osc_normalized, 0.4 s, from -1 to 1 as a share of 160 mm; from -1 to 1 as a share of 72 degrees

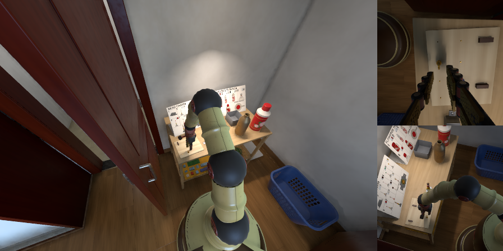R 581 -110 87, 0 0 -100, 100 -4 0, 27. Camera 51 156 1001, 61 -29 -74, -43 -90 0

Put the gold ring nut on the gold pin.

[-0.011, 0.082, -0.141, 0.000, 0.000, 0.000, 0.58]
